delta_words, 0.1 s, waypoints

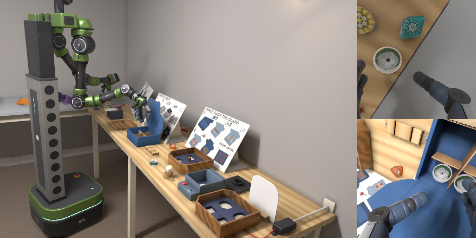R -167 533 1735, 47 87 -13, -69 46 56, 50, tips 0 8 136, 12 75 146, -12 75 146. L -692 614 2654, -25 96 15, -83 -29 47, 68, tips 0 4 143, 12 -81 143, -12 -81 143. Base. Camera 714, 2 29 96, 100 -6 0

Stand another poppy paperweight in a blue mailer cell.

R down 1 tipaway 0 open 1t500500500i500500500m500500500 L up 1 near 1 cw 1 open 4t500501501i500497499m500497499 B500499500
